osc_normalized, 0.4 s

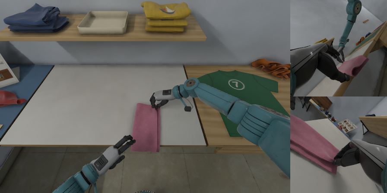R 550 -53 32, 5 30 -95, 16 94 31, 0, tips 17 38 126, 19 54 126, 4 50 126. L 315 73 57, 55 -51 -66, -48 46 -75, 76, tips 15 -1 124, 21 -92 125, 4 -92 125. Base. Head 0 50. Camera 130 0 607, 65 0 -76, 0 -100 0

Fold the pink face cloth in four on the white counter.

[0.000, 0.000, 0.000, 0.000, 0.000, 0.000, 1.00, 0.000, 0.000, 0.000, 0.000, 0.000, 0.000, 0.000, 0.000, 0.000, -0.005, 0.024, -0.031, -0.037, -0.027, 0.031, -0.59, 0.000, 0.000, 0.000, 0.000, 0.000, 0.000, 0.000, 0.000, 0.000, 0.000, 0.000, 0.000, 0.000, 0.000]
